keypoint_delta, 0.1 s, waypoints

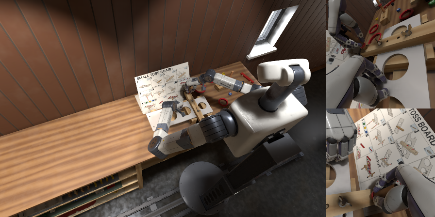R 271 1232 969, 0 100 1, -96 -1 28, 7, tips 15 35 124, 24 53 125, 6 59 125, -10 43 56, -22 42 51. L 187 1282 827, 6 99 9, -59 11 -80, 14, tips 15 -32 124, 21 -61 126, 4 -61 125, -13 -62 122, -27 -64 109. Base. Camera 1362, 5 84 55, 100 -6 0

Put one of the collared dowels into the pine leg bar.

R499511503494501498507501494t501509497i499496498m501495498r500500500l500500500 L500509498496500494504499505t498506502i500500499m500500499r500500500l500500500 B500500500
